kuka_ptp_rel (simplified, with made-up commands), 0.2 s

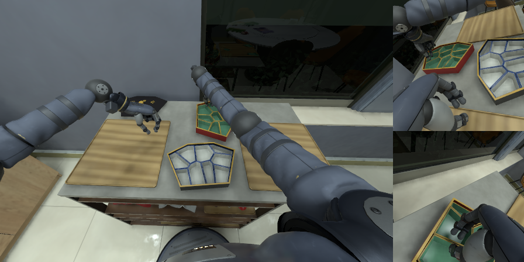R joints 66 7 -33 38 2 -96 95, 725 -265 868, 9 13 -99, 13 -99 -12, 14, tips 15 32 124, 24 61 126, 6 61 126, -10 40 62, -21 39 57. L joints 79 32 -80 80 110 -66 -29, 551 54 931, -23 -6 -97, -26 97 0, 14, tips 15 -32 125, 24 -61 125, 7 -62 125, -10 -40 66, -21 -39 60. Torso joints 663. Base. Head -16 49. Camera 126 -21 1371, 63 -18 -75, -27 -96 0

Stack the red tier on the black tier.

R: PTP_REL {A1 0.05, A2 2.03, A3 -0.63, A4 5.55, A5 1.53, A6 -3.87, A7 -2.31}
R: GRIP(13.6)
R: SET_ring({ring_x 0.0, ring_y 0.0, ring_z 1.4})
L: PTP_REL {A1 0.06, A2 -0.06, A3 0.00, A4 -0.05, A5 0.01, A6 -0.05, A7 0.04}
L: GRIP(14.3)
